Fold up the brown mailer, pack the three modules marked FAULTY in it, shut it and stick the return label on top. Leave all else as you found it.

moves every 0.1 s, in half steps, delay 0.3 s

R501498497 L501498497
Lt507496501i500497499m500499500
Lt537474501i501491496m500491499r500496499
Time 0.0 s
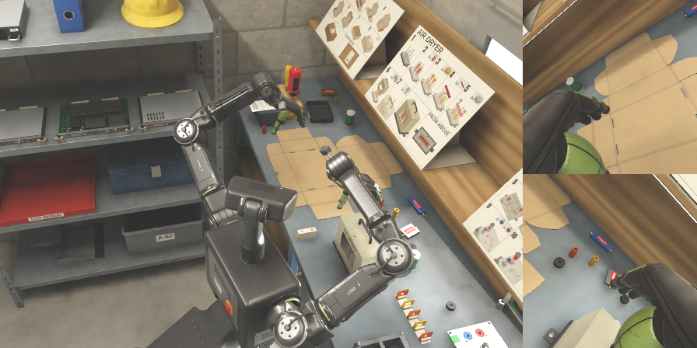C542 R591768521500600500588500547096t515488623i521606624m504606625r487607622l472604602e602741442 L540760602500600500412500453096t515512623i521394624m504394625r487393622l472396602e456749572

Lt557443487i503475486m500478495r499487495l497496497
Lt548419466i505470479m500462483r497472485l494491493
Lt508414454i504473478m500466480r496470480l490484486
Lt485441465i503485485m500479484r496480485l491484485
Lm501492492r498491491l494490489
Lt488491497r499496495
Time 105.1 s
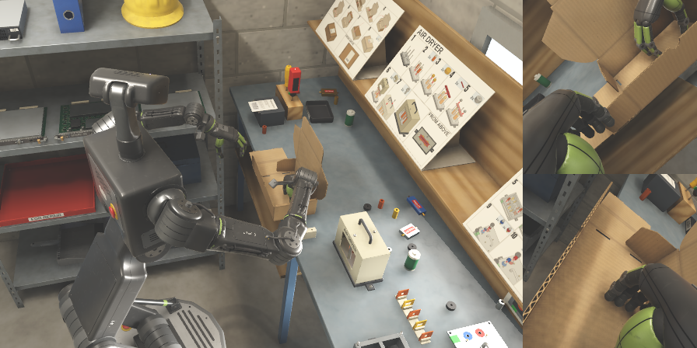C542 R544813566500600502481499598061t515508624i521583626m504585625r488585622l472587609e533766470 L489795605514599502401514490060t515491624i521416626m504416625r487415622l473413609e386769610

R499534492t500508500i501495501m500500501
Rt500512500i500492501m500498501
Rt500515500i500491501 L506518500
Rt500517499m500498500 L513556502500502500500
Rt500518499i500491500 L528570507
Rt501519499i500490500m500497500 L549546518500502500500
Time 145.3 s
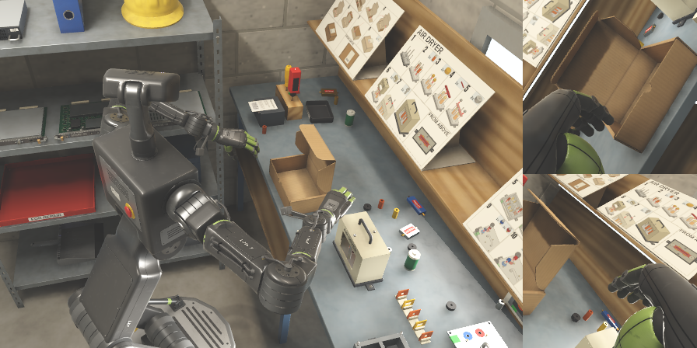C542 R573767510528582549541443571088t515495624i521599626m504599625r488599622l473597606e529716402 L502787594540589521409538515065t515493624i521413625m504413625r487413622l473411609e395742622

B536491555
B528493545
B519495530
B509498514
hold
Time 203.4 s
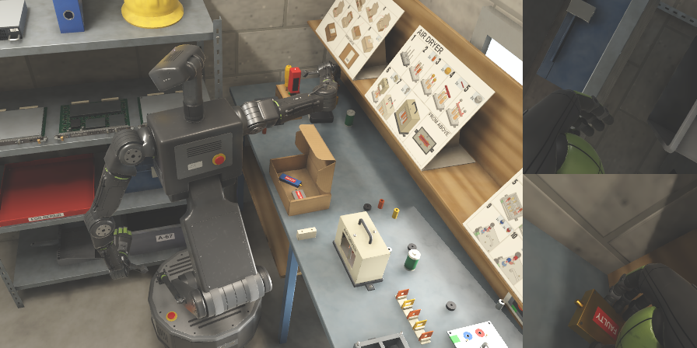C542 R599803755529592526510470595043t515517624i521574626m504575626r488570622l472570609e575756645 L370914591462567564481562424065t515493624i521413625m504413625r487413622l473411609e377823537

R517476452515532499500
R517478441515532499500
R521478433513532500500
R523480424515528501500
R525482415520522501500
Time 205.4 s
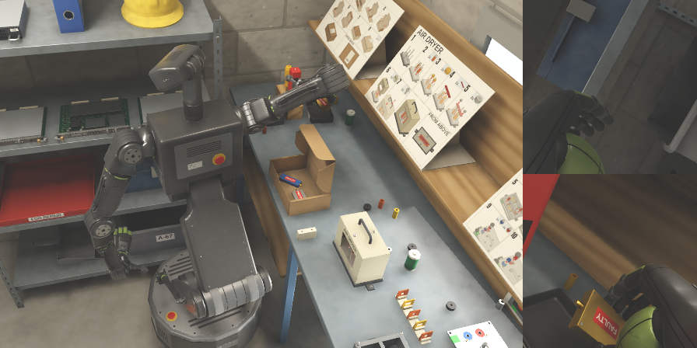C542 R581791695524592531576462553042t514517624i521574626m504574626r488570622l472570609e575712610 L370914591462567564482562424065t515493624i521413625m504413625r487413622l473411609e377823537

R411470464476514515500
R411470466476514517500
R414470467476514517500
R412468468476512517500e488496538
R412468468477510519500e482490538
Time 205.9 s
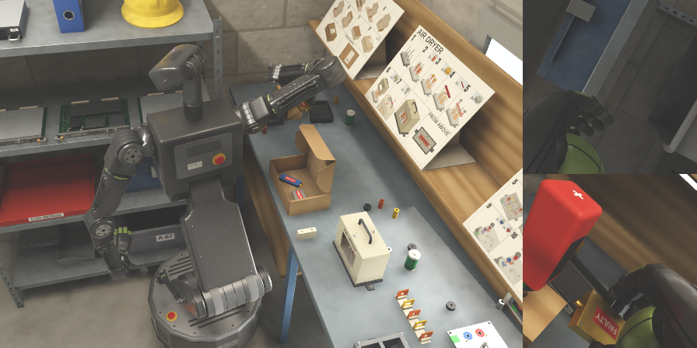C542 R557785683514598510588483544043t515517624i521574626m504574625r487570622l472570609e572708614 L370914591462567564482562424065t515493624i521413625m504413625r487413622l473411609e377823538

R411468466477510519500
R416470468479510518500
R445480482486506514500
hold
hold
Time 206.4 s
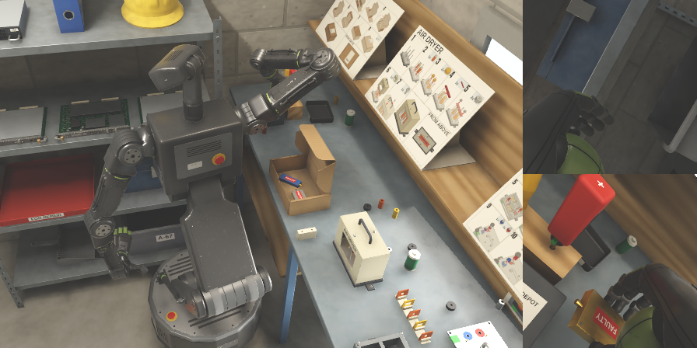C542 R534776672500599489594504535043t515517624i521574626m504574625r487570622l472570609e568706624 L370914591462567564482562424065t515493624i521413625m504413625r487413622l473411609e377823537

hold
hold
R496498501498498501500
B499502498
Rt500527494 B495508492
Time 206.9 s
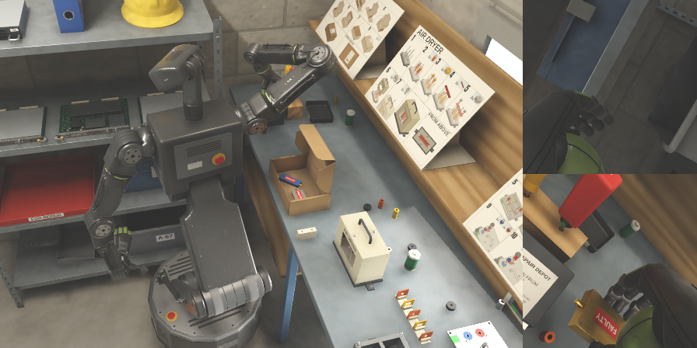C542 R528774670494598483594512532043t515517624i521574626m504574625r487570622l472570609e566704626 L370914591462567564481562424065t515493624i521413625m504413625r487413622l473411609e377823537

B489516483
B484524474
B479532466
B474539459
B471545453
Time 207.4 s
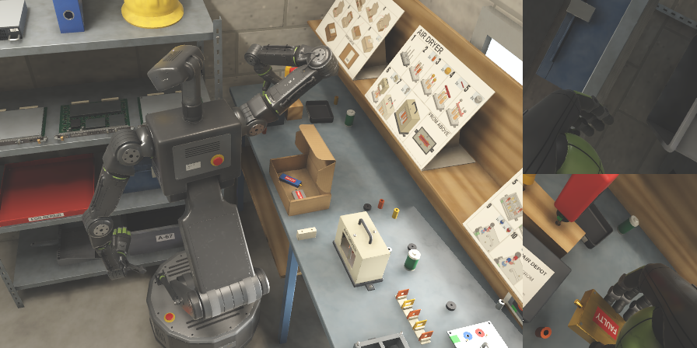C542 R528775666493598482595513530043t515517624i521574626m504574625r487570622l472570609e565705620 L369914591463567564480562424065t515493624i521413625m504413625r487413622l473411609e374823536

B469549448
B467553445
B466556442
B465557441
B465556441
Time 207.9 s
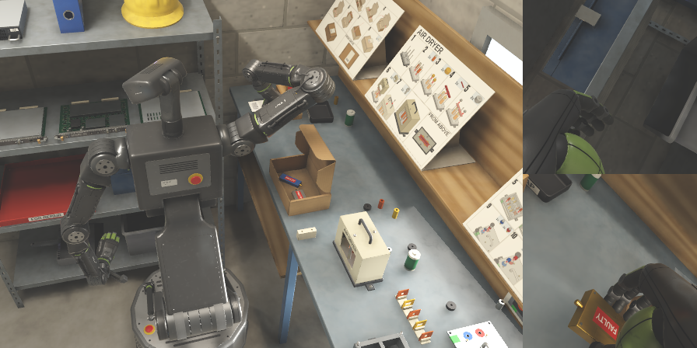C542 R527774630490598484598512514043t515517624i521574626m504574625r486570622l472570609e557704581 L358914583474567570467562429065t515493624i521413625m504413625r487413622l473411609e355823529

B466554443
B468551446
B470548449
B474543455
B477537462
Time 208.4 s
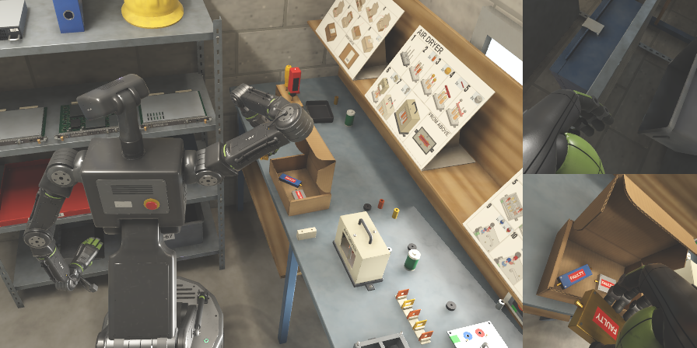C542 R517774584487598487599512492043t515517624i521574626m504574625r486570622l472570609e536705530 L342914576491567574452562438065t515493624i521413625m504413625r487413622l473411609e327823524

B481529470
B486521477
B491512486
B496505494
hold
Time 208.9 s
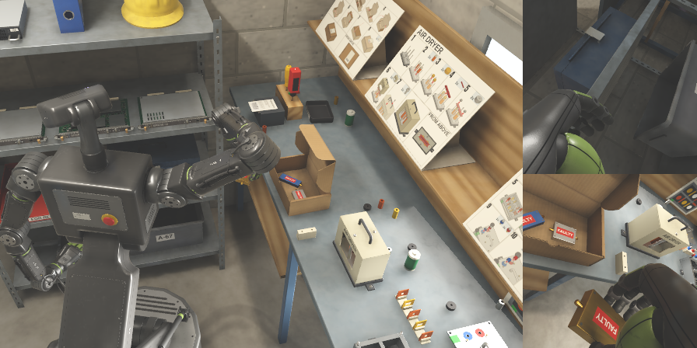C542 R503774553485598489596512476043t515517624i521574626m504574625r486570622l472570609e513705497 L329914574503567574443562446065t515493624i521413625m504413625r487413622l473411609e306823525

hold
hold
hold
hold
hold
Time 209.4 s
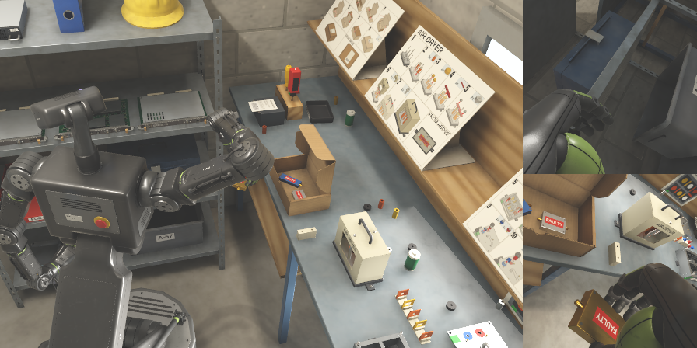C542 R502774549484598489596512473043t515517624i521574626m504574625r486570622l472570609e509705492 L328914574505567574441562448065t515493624i521413625m504413625r487413622l473411609e303823526

hold
hold
R539512520497488497500
R577524536495474493500
R590530544493470492500
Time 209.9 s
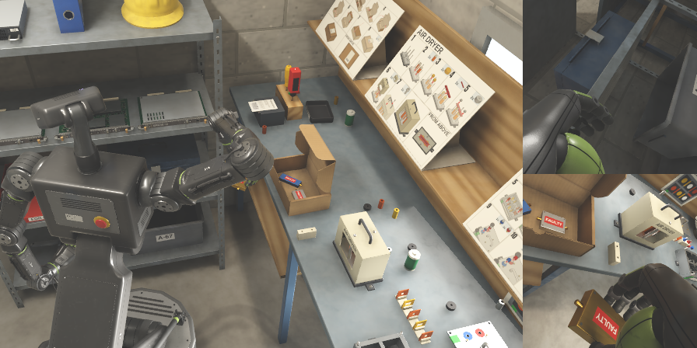C542 R502774549485598489596512473043t515517624i521574626m504574625r486570622l472570609e509705491 L328914574505567574441562448065t515493624i521413625m504413625r487413622l473411609e303823526

R590530544492472490500
R592528543494470489500
R590528542495470491500
R590528542495470491500
R590530542494470489500
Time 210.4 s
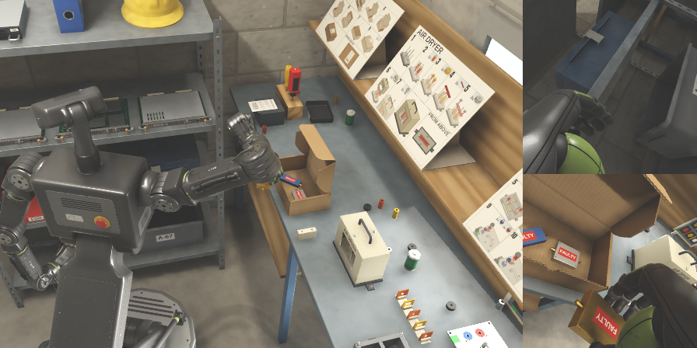C542 R523781558494598481600505495043t515517624i521574626m504574625r486570622l472570609e514710495 L328914574505567574441562448065t515493624i521413625m504413625r487413622l473411609e303823526

R590530542494470489500
R584526540495472491500e514524521
R551514524497482492500
R516502509
hold
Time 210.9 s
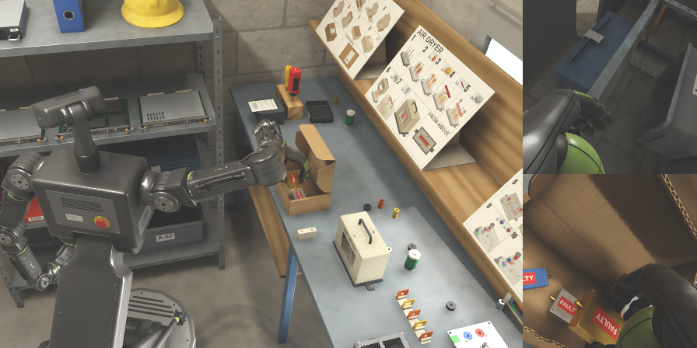C542 R548790569507597476597499523043t515517624i521574626m504574625r486570622l472570609e519719500 L328914574505567574441562448065t515493624i521413625m504413625r487413622l473411609e303823526

hold
hold
hold
R497498503
hold
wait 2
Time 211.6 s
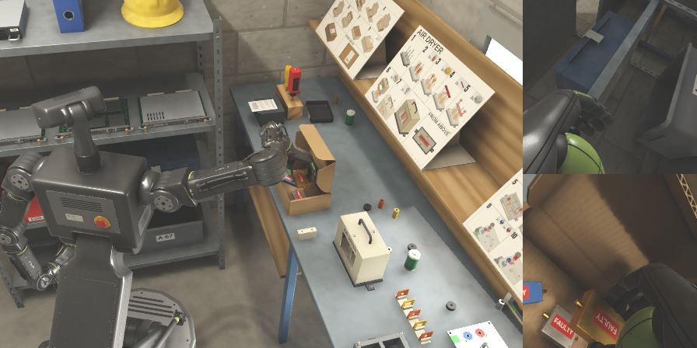C542 R553791571511596476596496528043t515517624i521574626m504574625r486570622l472570609e520720502 L328914574505567574441562448065t515493624i521413625m504413625r487413622l473411609e303823526

R499530504
R498562507
R499568504
R499558503
R498544501
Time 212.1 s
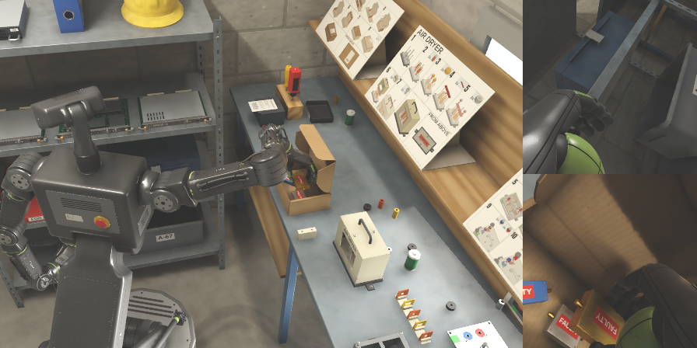C542 R553796571511596476596496528043t515517624i521574626m504574625r486570622l472570609e521722503 L328914574505567574441562448065t515493624i521413625m504413625r487413622l473411609e303823526

R498528501
R496512501
hold
hold
hold
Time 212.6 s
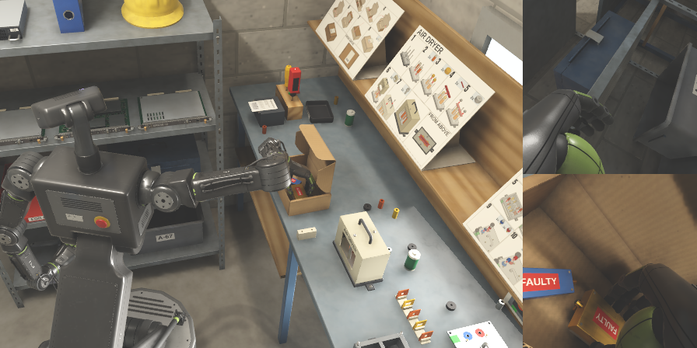C542 R553809571511596476596496528043t515517624i521574626m504574625r486570622l472570609e524730506 L328914574505567574441562448065t515493624i521413625m504413625r487413622l473411609e303823526

R498500501t500514498i500493499m500495499r501498500e499494503
R499502503t499500500i500499500m500499500r500499500
Rt500498500i500502500m500502500r500502500l500502500
Rt500497500i500504500m500504500r500505500l500505500
Rt501492500i500510500m500510500r500513500l500516500
Rt501493500m500508500r500513500l501513500
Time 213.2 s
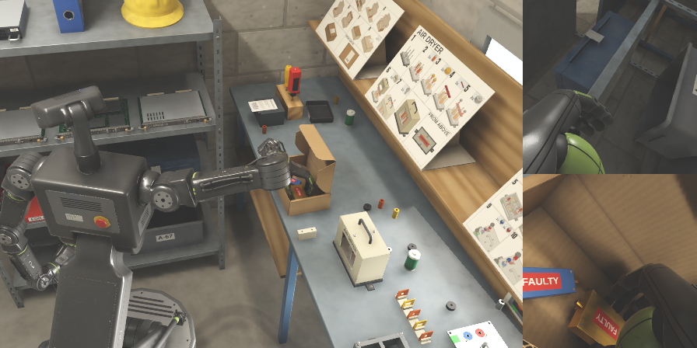C542 R553809572511596476596496528045t514515625i521575626m504575626r487570622l472570609e524730507 L328914574505567574441562448065t515493624i521413625m504413625r487413622l473411609e303823526

Rt501497500i500505500
R498494501m500501500r501503500l500503499
R498482501t500501500
R498466501t500501500
R498448501
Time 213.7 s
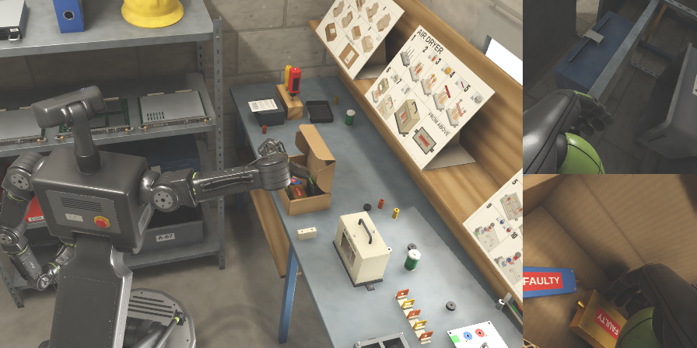C542 R553810572511596476596496528062t515508624i521585626m504585626r487584622l473585610e524730507 L328914574505567574441562448065t515493624i521413625m504413625r487413622l473411609e303823526

R496436499
R484428497
R475430494e481458483
R482454496
R491484499
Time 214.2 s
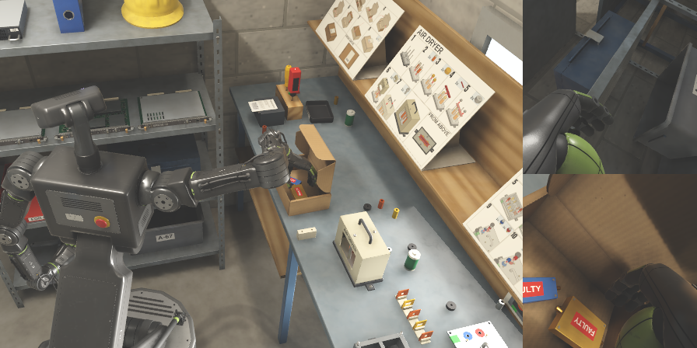C542 R552797571511597476596496528061t515509624i521585626m504585626r488585622l472586609e522725504 L328914574505567574441562448065t515493624i521413625m504413625r487413622l473411609e303823526

hold
hold
hold
hold
R475466501500498513500t500512500i500489500m500488500r500488500l500488500
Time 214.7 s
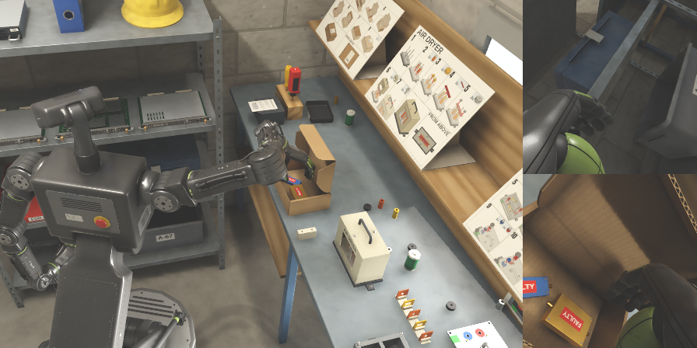C542 R549790570511596476596496528061t515509624i521585626m504585626r488585622l472586609e520719502 L328914574505567574441562448065t515493624i521413625m504413625r487413622l473411609e303823526

R451432499502496525500
R445414494502498525500i500491500m500494500r500495500l500495500
R452412492501502521500m500497500r500498500l500498500
R477406495505506513500i500496499m500498499
R501404502508508505500t500507499i500495499m500496499
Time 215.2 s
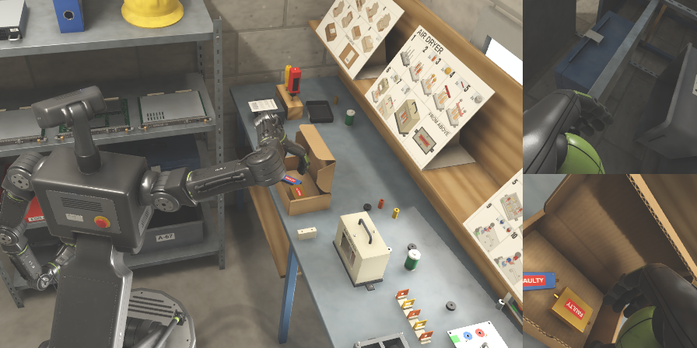C542 R542780570500597477595507530040t515519625i521575626m504574626r488574622l472576609e518717499 L328914574505567574441562448065t515493624i521413625m504413625r487413622l473411609e303823526

R521410516511504500500t500501500i500500499m500499500
R535420532514500497500t500499500i500502500m500501500
R554444538515500501500
R573466537517502507500
R587488535512504509500
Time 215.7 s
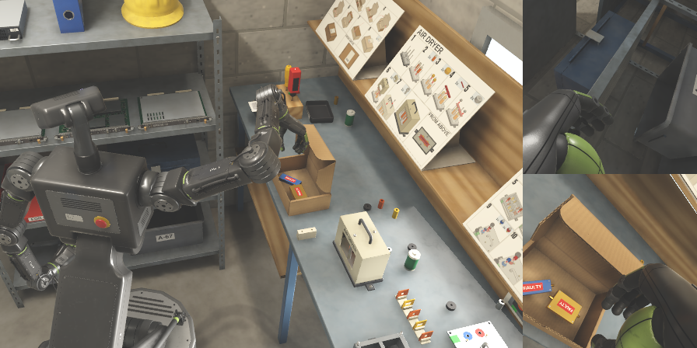C542 R541755571492599485596512527032t515524624i521570625m504571625r488573622l472575609e514710495 L328914574505567574441562448065t515493624i521413625m504413625r487413622l473411609e303823526

R589504536503504509500
R584508544500498511500
R573504550499494509500
R548502538499496504500
R517500517500498500500
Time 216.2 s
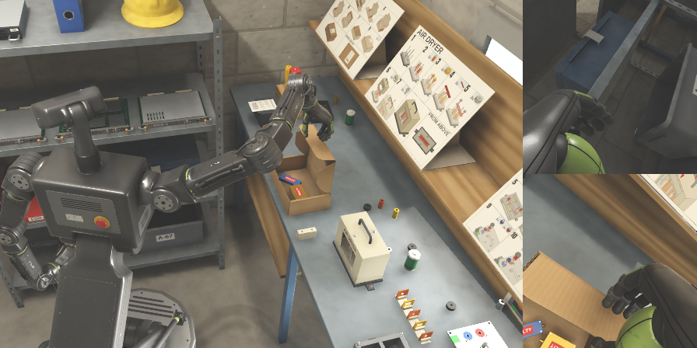C542 R562750581484599495595517526036t515522624i521572625m504573625r488573622l472575609e516711506 L328914574505567574441562448065t515493624i521413625m504413625r487413622l473411609e303823526

hold
hold
hold
hold
R494522502
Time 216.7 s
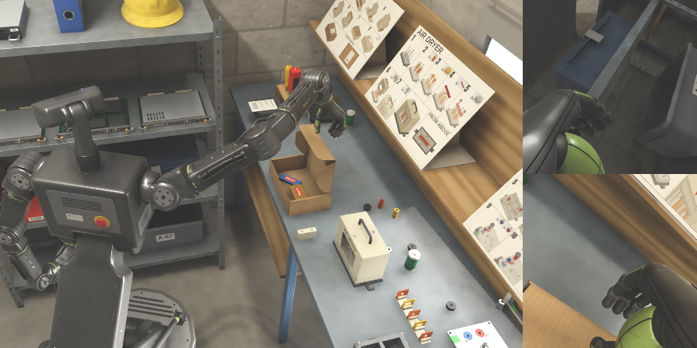C542 R571751587481598494593520529036t515522624i521572625m504573625r488573622l472575609e515713521 L328914574505567574441562448065t515493624i521413625m504413625r487413622l473411609e303823526

R490546502
R487554498502498495500
R484550497503498490500e509510461
R476536494507500483500e508506450
R469524490508502474500
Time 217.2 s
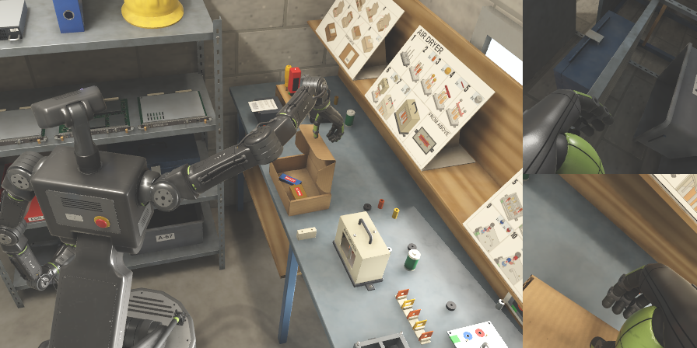C542 R570756587481598494594520529036t515522624i521572625m504573625r488573622l472575609e517714518 L328914574505567574441562448065t515493624i521413625m504413625r487413622l473411609e303823526

R467516491509500471500
R469516492509500471500
R467518491509500471500
R462518490509500471500t499499500
R460520489509500471500
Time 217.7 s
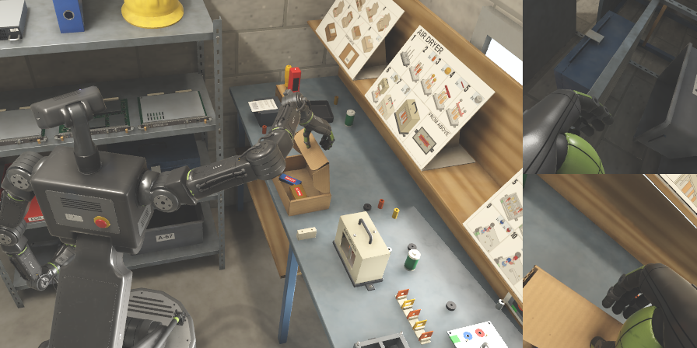C542 R563765585502600501595497530036t515522624i521572625m504573625r488573622l472575609e518716505 L328914574505567574441562448065t515493624i521413625m504413625r487413622l473411609e303823526

R457524488507500472500
R455532487507500472500
R457538486507500472500r500496500l500497500
R457544488508500474500t501505500i500497500m500499500r500495500l500495500e505508513
R460548489508500474500t501507499
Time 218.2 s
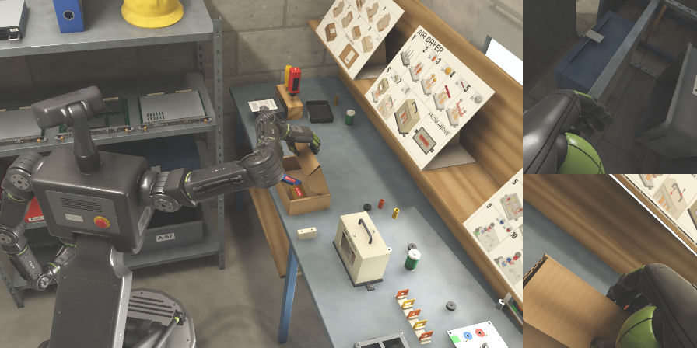C542 R554771583529595509591469529037t515521624i521573625m504573625r488573622l472575609e517716496 L328914574505567574441562448065t515493624i521413625m504413625r487413622l473411609e303823526

R464552489508500474500i500497500m500498500r500499499
R469554492508502474500t500507499i500496499m500498500r500498499
R475554494508502474500t500505499l501499500
R479550495506500476500t500503500i500498500r500499500e524562536
R485532495503500490500t500501500
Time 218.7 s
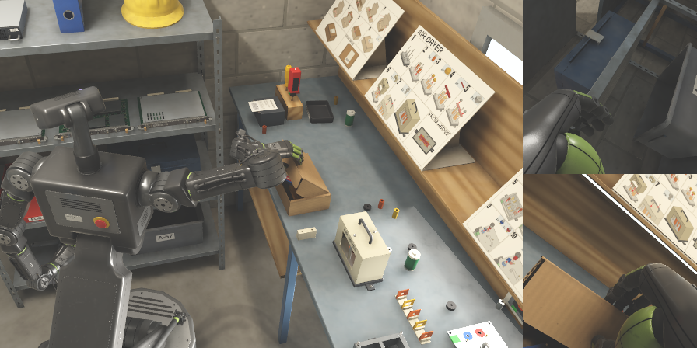C542 R543782579553583517579445526033t515524624i521572625m504572625r487570622l472570609e520720499 L328914574505567574442562448065t515493624i521413625m504413625r487413622l473411609e302823526

R488514496498502507500i500499500r500501500
R490502497493502517500t500501500i500499500
R490498497491500522500t500501500m500499500
R489496498492500524500t499500500m500499500
R489498498492500524500t500499500i500499500
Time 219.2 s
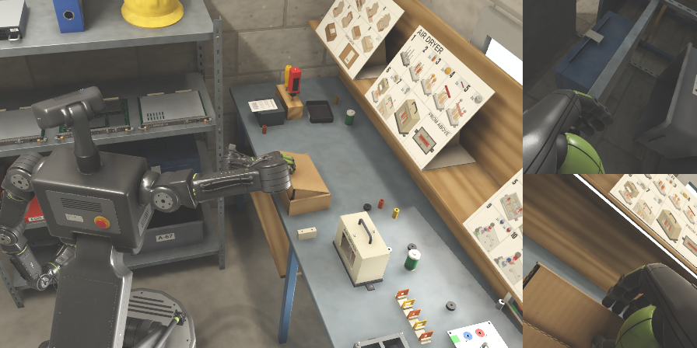C542 R538790578561577520574436523034t515524624i521572626m504572625r487570622l473569609e524731506 L328914574505567574441562448065t515493624i521413625m504413625r487413622l473411609e302823526

R493506498492500524500t500497500r500502500l500506500e492478484
R496512499492500524500
R496518499490500525500
R496520499492500524500m500498499
R498522501493502522500
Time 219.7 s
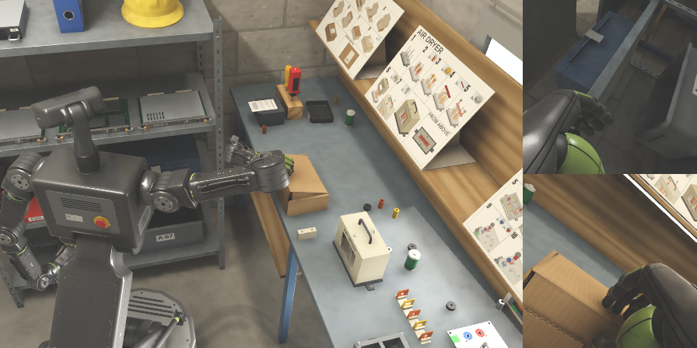C542 R535791577540591513587458527036t515522624i521573626m504574626r487572621l473572609e522725501 L328914574505567574441562448065t515493624i521413625m504413625r487413622l473411609e302823526

R498524501493502517500
R498522501495500510500m500498499
R500514500
R500506500499500503500m500500501
R498502501m500501501
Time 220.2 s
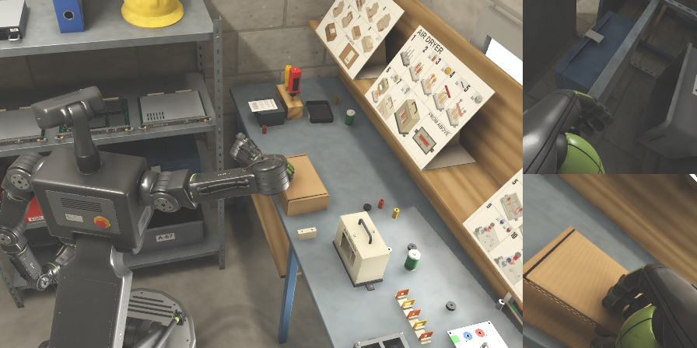C542 R534798576521598507593478529036t515521624i521573626m504572625r487573621l473575609e522726499 L328914574505567574441562448065t515493624i521413625m504413625r487413622l473411609e303823526

R501488502
R501472502
R501450502e485464488
R498442501e482460485
R497458503
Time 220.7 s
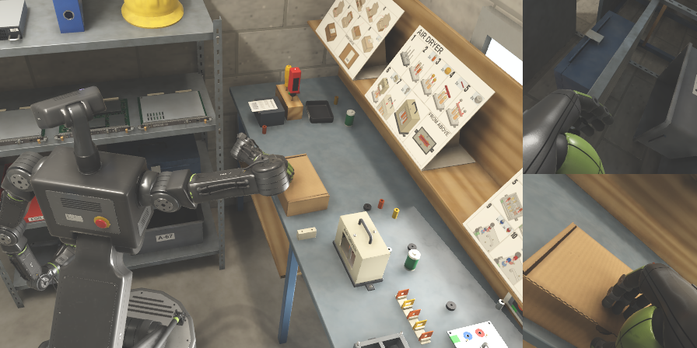C542 R534797576519598506593480530036t515521624i521572626m504572625r487573621l473575609e522726498 L328914574505567574441562448065t515493624i521413625m504413625r487413622l473411609e303823526

R499484503
R501498502
hold
hold
hold
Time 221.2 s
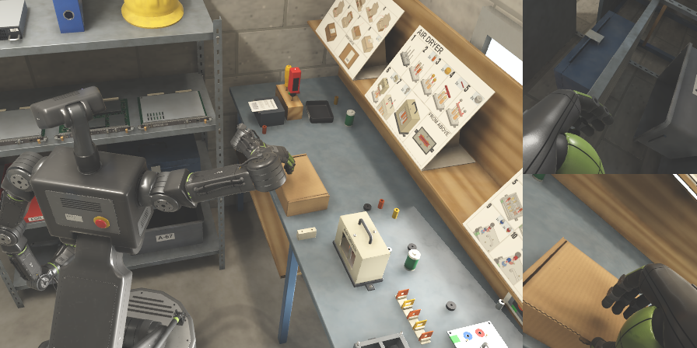C542 R533788576519598506593480530036t515521624i521572626m504572625r487573621l473575609e519719496 L328914574505567574442562448065t515493624i521413625m504413625r487413622l473411609e303823526

R491472503500494500500t500510500i500494500m500495500r500490500l500495500
R482448502500488500500
R469444503499480503500t500504500i500494500m500495500r500495500l500495500
R459452504498472505500t500503500i500495500m500495500r500498500l500495500
R453454504498470505500m500495500l500495500
R453456504495468504500t501506499i500496499m500499500
